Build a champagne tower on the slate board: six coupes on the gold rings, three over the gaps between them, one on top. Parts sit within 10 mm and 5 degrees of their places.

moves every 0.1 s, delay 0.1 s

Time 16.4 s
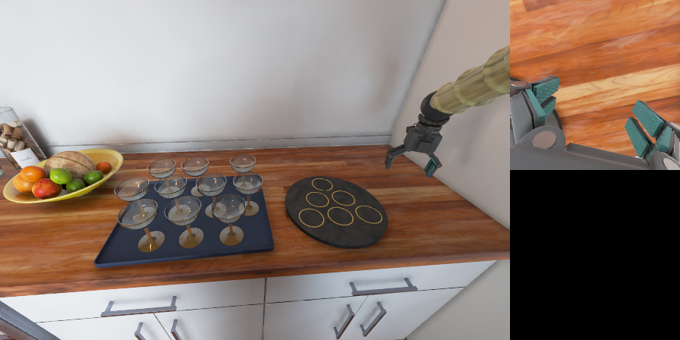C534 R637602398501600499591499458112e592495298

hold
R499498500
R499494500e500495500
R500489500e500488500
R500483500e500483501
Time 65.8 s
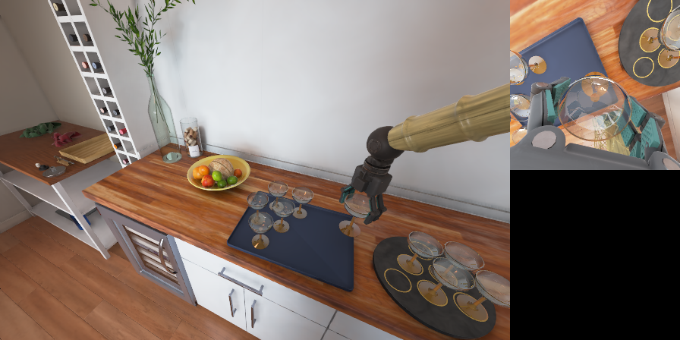C534 R589615364500600500546500411088e620488269

R552486500500490499500e531512478
R553486500500490499500e529512479
R553485499500489500500e527512480
R552485499500489499500e525512481
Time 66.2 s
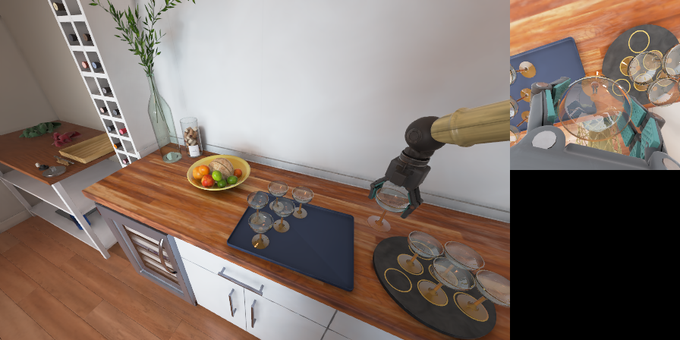C534 R609610364500600500558500419088e631492261

R552486500500490499500e524513482
R552486500500490499500e522514484
R552486500500489499500e520514485
R551488500501490500500e518514488
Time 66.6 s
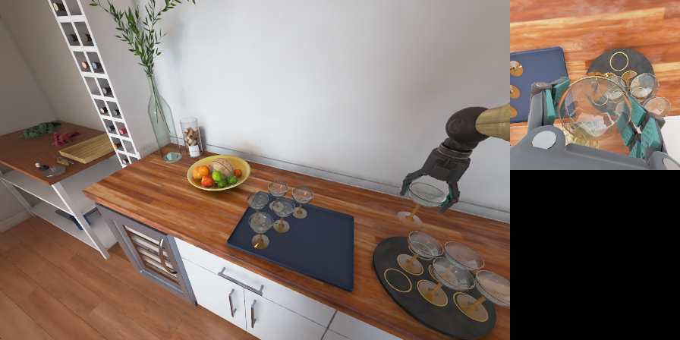C534 R632604364500600500571500429088e642498253

R547496500501491500500e517516492
R541508500500491499500e516518497
R531525501500491499500e514520503
R521539501500491499500e513522507
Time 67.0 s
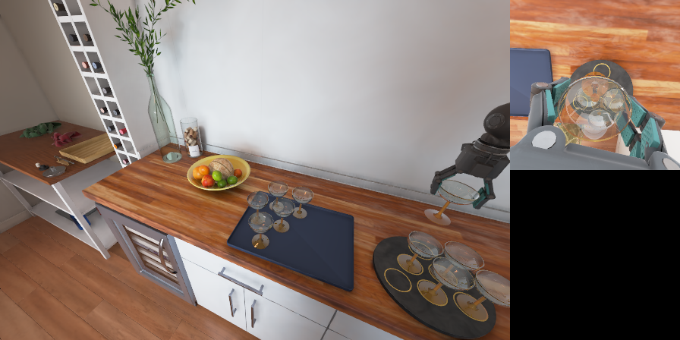C534 R655604363499600500582500442088e651508250

R510548500500490499500e512523509
R503550500501490499500e511522511
R499547500501491500500e508520511
R498539500500492500500e506517510
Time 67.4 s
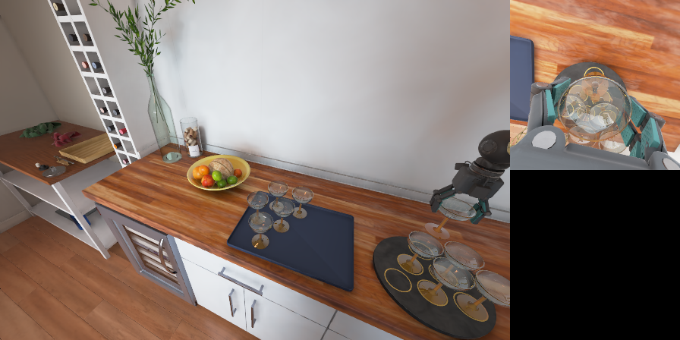C534 R660625363500600500589500455088e656518254

R498528500e504513508
R498517501
R498508500
hold
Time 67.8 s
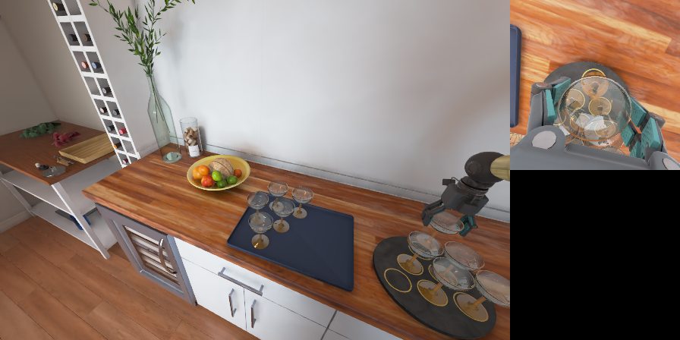C534 R659636363500600499592500460088e657521257

hold
hold
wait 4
R499498500
hold
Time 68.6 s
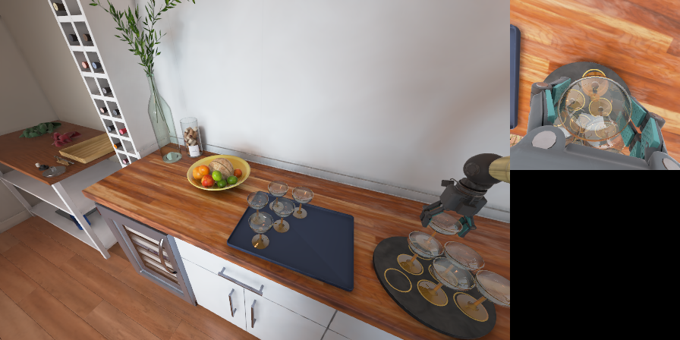C534 R659636363500600500592500460088e657521257

hold
hold
R498506500
R498513499
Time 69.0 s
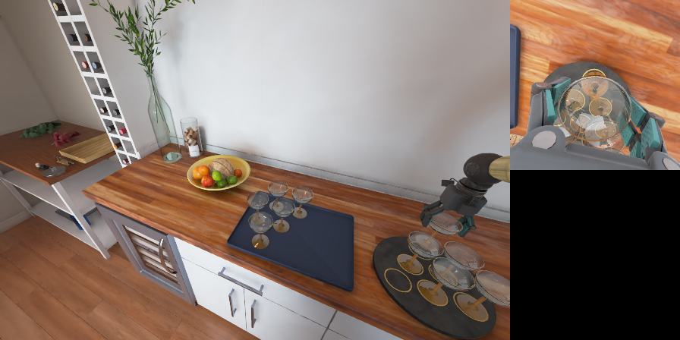C534 R659637364500600500592500460088e657522258

R498518499
R499520500
R499516500e503509504
R499509500
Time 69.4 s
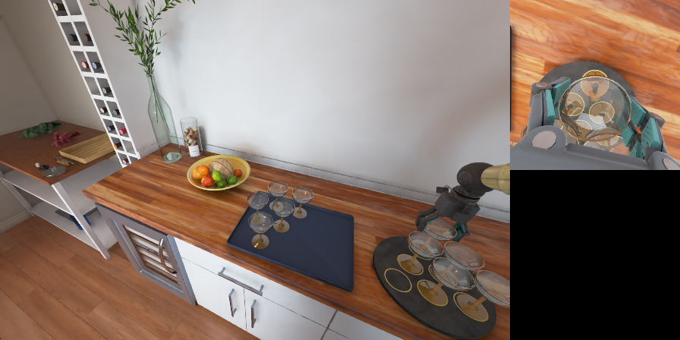C534 R659644363500600499592500460088e657524260

R499505499
R499503500501500500524
hold
hold
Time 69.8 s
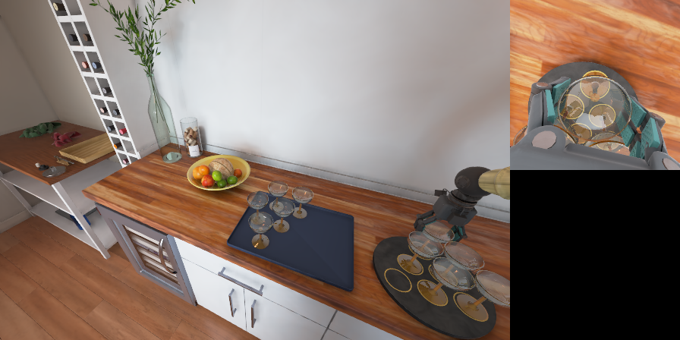C534 R659647363500600500592500460100e658526260

hold
R500500499
hold
hold
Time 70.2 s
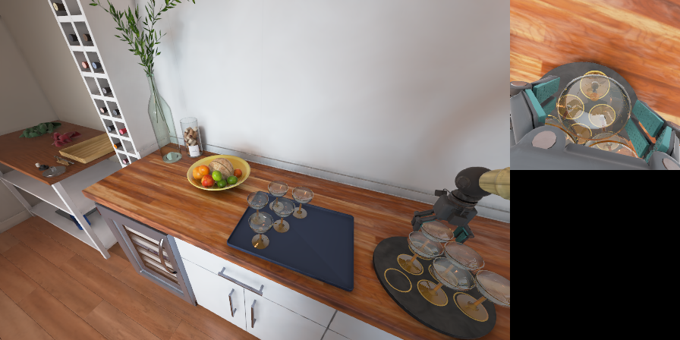C534 R659647363500600500592500460112e658526260

hold
R499498500
R499492500
R498484501
R493474503
